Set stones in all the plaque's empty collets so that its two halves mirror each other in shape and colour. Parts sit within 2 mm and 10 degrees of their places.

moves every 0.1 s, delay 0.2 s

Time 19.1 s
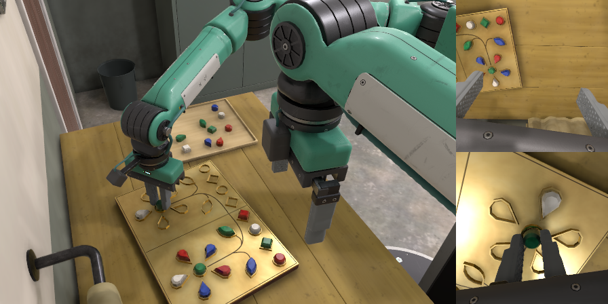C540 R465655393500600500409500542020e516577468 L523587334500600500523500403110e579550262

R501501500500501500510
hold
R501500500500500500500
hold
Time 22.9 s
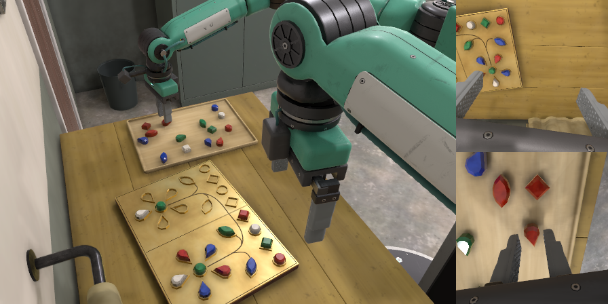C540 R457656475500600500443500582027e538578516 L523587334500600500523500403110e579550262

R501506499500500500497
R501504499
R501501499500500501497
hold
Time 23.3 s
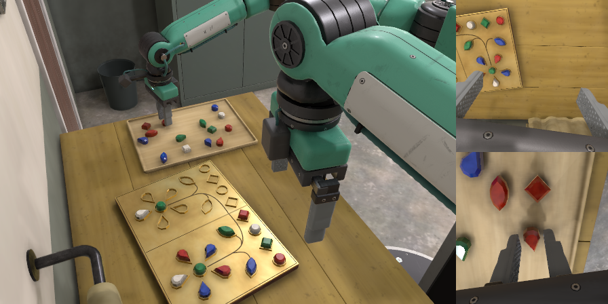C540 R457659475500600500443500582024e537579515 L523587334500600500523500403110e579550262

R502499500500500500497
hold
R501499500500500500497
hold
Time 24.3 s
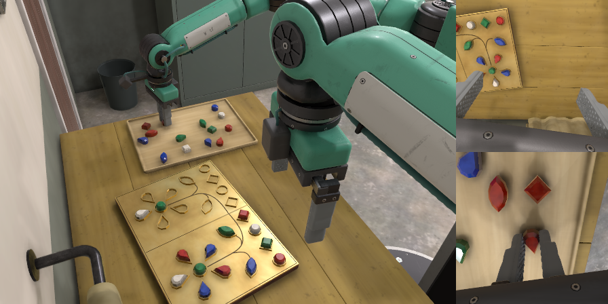C540 R457659475500600500443500582018e537579515 L523587334500600500523500403110e579550262

R503476492499512500500
R504473483500523500500e498487495
R506476470500534500500e492485488
R508482458500541500500
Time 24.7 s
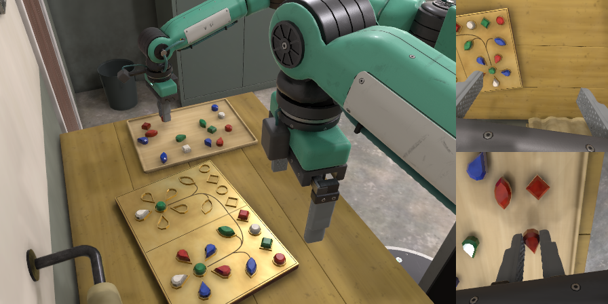C540 R457653473500600500451500587018e538577516 L523587334500600500523500403110e579550262

R509491452500545500500
R509497450500547500500
R510499449500548500500
R510499449500548500500e484492471
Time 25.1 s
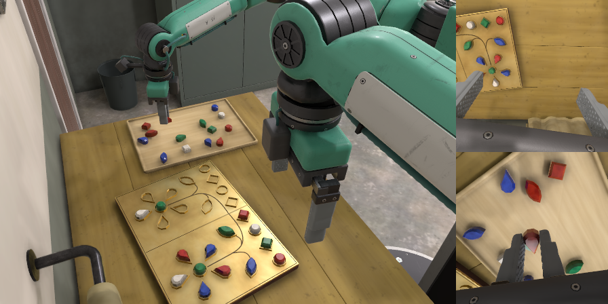C540 R460646457500600500508500600018e534572510 L523587334500600500523500403110e579550262

R510499450499547500500
R510498450499547500500
R510499449500548500500
R509500451500547500500
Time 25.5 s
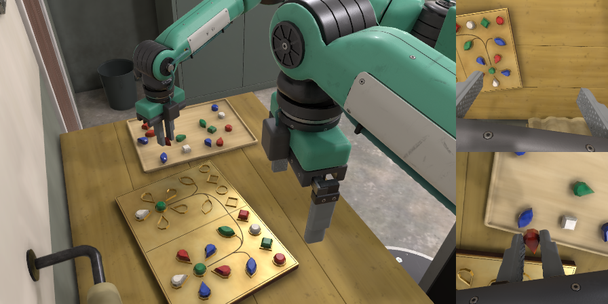C540 R464646435500600500572500569018e528568499 L523587334500600500523500403110e579550262

R509502454499548500500e487495464
R508505462499544500500
R506508471500536500500
R505511481500526500500
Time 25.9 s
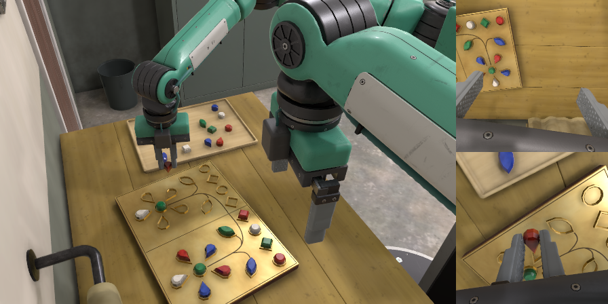C540 R468647413500600500600500503018e522566484 L523587334500600500523500403110e579550262

R503511490500515500500
R502507497499507500500
hold
R501499501
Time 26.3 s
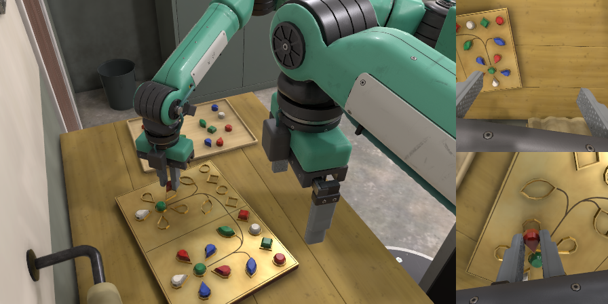C540 R469651403500600500593500464018e519567476 L523587334500600500523500403110e579550262

hold
hold
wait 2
R501499502
hold
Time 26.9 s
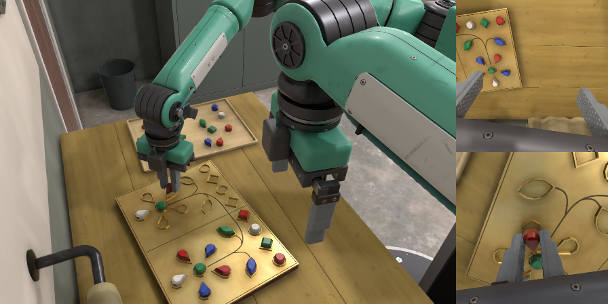C540 R469652403500600499592499462018e519567477 L523587334500600500523500403110e579550262

hold
hold
R501502500501500500500
R501504500
R501505500
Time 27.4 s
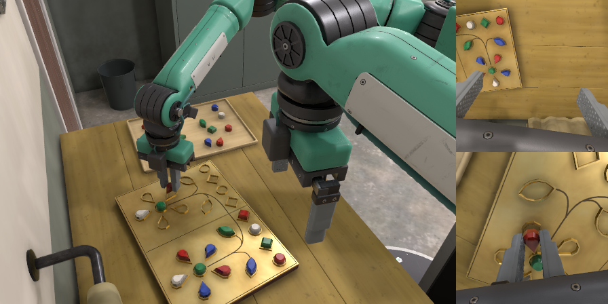C540 R469652404500600499592499462018e519567477 L523587334500600500523500403110e579550262

R501504500
R501504500
R501504500
R501503500
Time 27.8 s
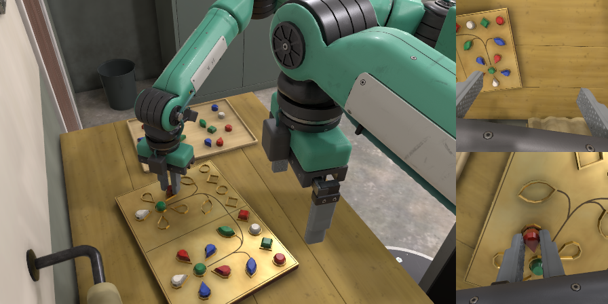C540 R469655404500600500592500462018e519568476 L523587334500600500523500403110e579550262

R501502500500500500511
hold
hold
hold
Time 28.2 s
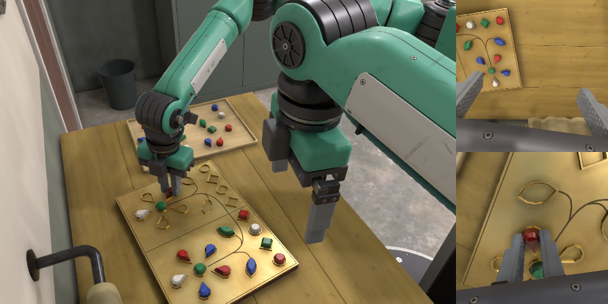C540 R469656404500600500592500462027e519569476 L523587334500600500523500403110e579550262

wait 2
R501492502
R502484505
R504477516500496501500
R507475530500492500496
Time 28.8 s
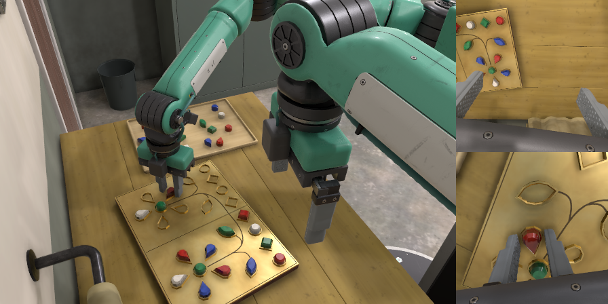C540 R469655404500600500592500462029e519569476 L523587334500600500523500403110e579550262

R510483545500486500500
R512492557500481500500
R513497563500479500500e524501550
R514498562500478500500e527502548
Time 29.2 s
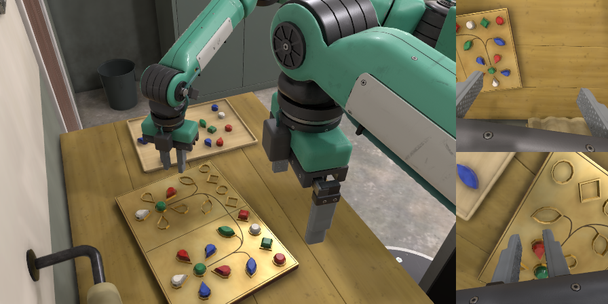C540 R472647416500600500596500474025e524564489 L523587334500600500523500403110e579550262

R514499562500477500500e529506546
R514499562501477499500e531507543
R513501561501477500500
R512504557500478500500
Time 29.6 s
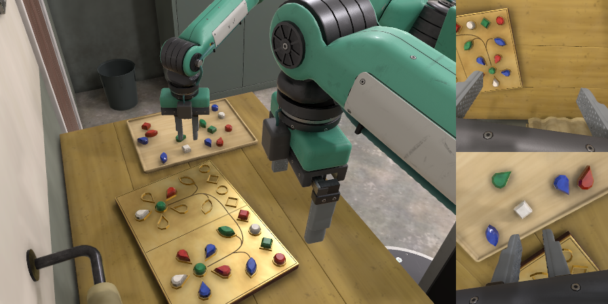C540 R478646444499600499600501507025e537565512 L523587334500600500523500403110e579550262

R511512547501481500500
R508519534501485500500
R505519518501491500500
R502514507500495500500
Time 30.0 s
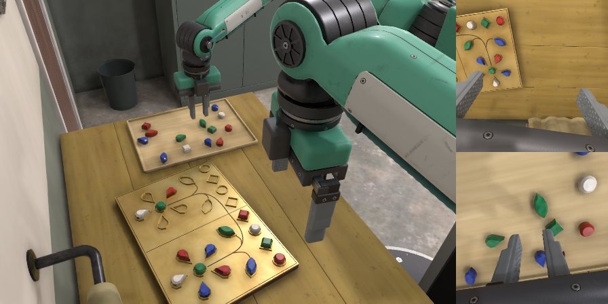C540 R483649469499600499592501539025e551570528 L523587335500600500523500403110e579550262

R501507501
hold
hold
hold
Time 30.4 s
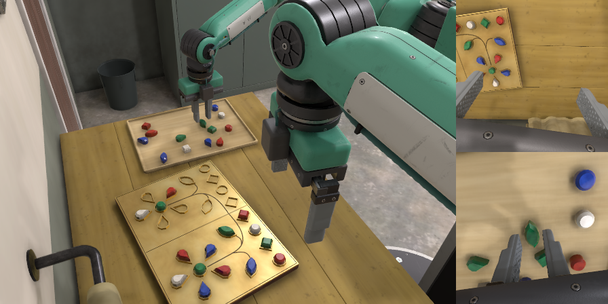C540 R483656474500600499588501548025e553573531 L523587334500600500523500403110e579550262

hold
hold
R501498498
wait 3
R501502500
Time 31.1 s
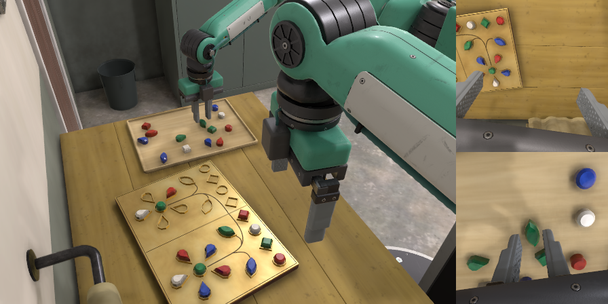C540 R484656474500600499588501548025e553573530 L523587334500600500523500403110e579550262

R501505500
R501506500
R501506499501500500497e495499496
R502505499e495499496
R501502499500500500497e497498497
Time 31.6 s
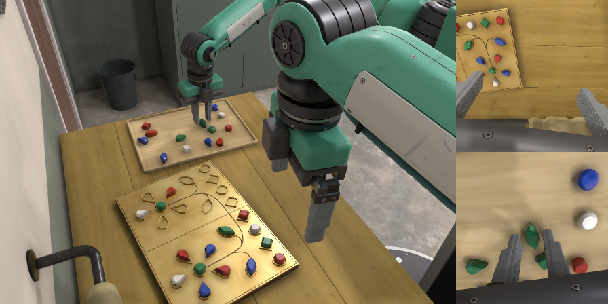C540 R483658474500600499588501548025e552574530 L523587334500600500523500403110e579550262

Re498499498
R501498500500500500497
hold
hold
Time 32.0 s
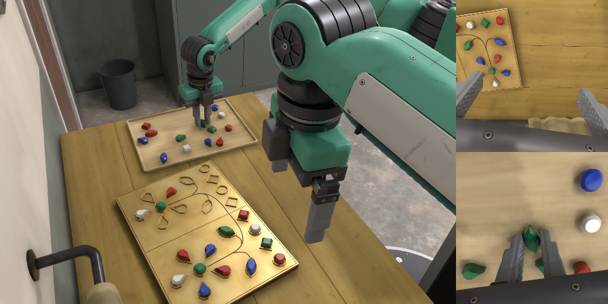C540 R483660474500600500588500548020e552573529 L523587334500600500523500403110e579550262

hold
hold
R501493499
R502486498500499500500
R502478493500492500500
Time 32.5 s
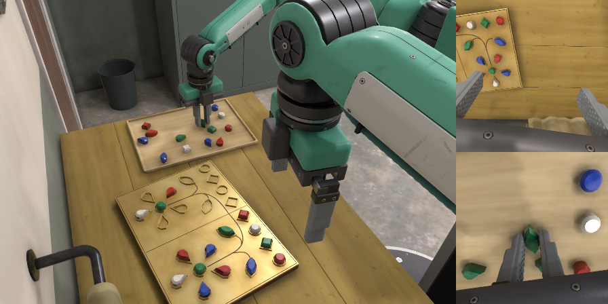C540 R484659474500600500588500548018e552573529 L523587334500600500523500403110e579550262

R502473485500483500500
R503475470500472500500
R504480456500463500500
R505488448500457500500e474488473
